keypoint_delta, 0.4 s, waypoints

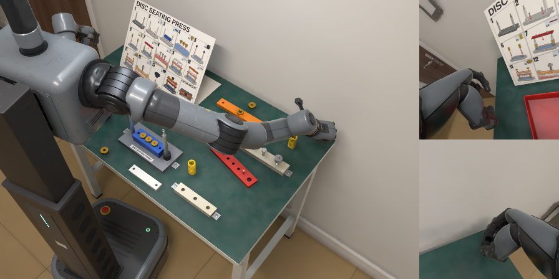R 402 1167 937, 0 93 38, 100 -1 2, 23, tips 16 26 123, 25 64 125, 6 65 124, -13 41 57. L -479 1078 1306, 0 100 0, -18 0 -98, 19, tips 17 -22 108, 26 -70 109, 6 -44 75, -13 -40 67. Base. Camera 1222, 0 79 62, 100 0 0

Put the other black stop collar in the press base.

R492436509490500490458500504t501513497i499492498m500494498r500500500 L500500500499500495500500504t500500500i500500500m500500500r500500499 B500500500
